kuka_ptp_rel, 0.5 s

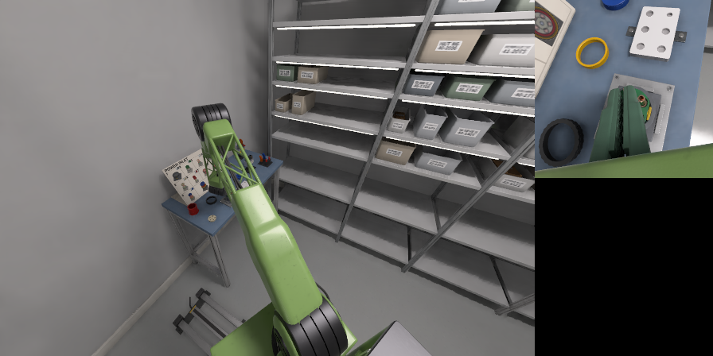R joints 3 60 107 -136 36 -13, 970 -150 90, 58 -44 -69, -60 -80 0, 3. Torso joints 865. Base. Camera 12 148 939, 66 -43 -61, -54 -84 0

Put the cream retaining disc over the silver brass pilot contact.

PTP_REL {A1 0.03, A2 -0.46, A3 0.22, A4 0.16, A5 -0.14, A6 -0.25}
GRIP(18.2)
